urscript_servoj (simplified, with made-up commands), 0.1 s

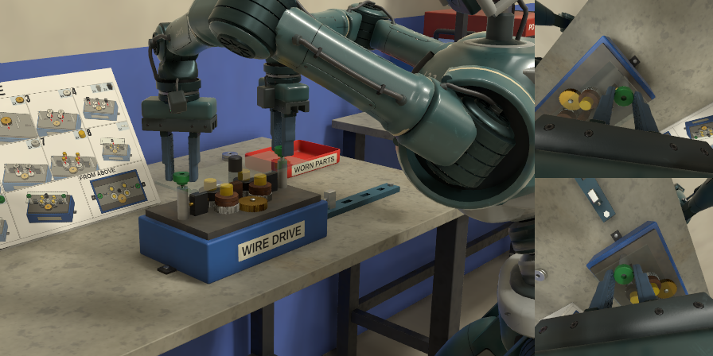R joints 106 34 -91 111 -75 92 -148, 393 -98 159, 0 0 -100, -71 71 0, 30. L joints 124 22 -124 86 124 -76 151, 496 114 160, -1 1 -100, 98 17 -1, 28. Torso joints 321. Base. Camera -4 1191 514, 30 -91 -29, -95 -31 0
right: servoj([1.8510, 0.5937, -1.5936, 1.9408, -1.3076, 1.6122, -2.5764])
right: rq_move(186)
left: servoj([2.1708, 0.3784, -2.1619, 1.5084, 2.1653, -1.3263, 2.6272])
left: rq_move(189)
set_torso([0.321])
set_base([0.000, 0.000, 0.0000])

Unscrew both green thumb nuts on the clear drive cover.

right: rq_move(167)
left: servoj([2.1729, 0.3756, -2.1614, 1.5081, 2.1630, -1.3252, 2.6271])
left: rq_move(155)
set_base([0.000, 0.000, -0.0001])
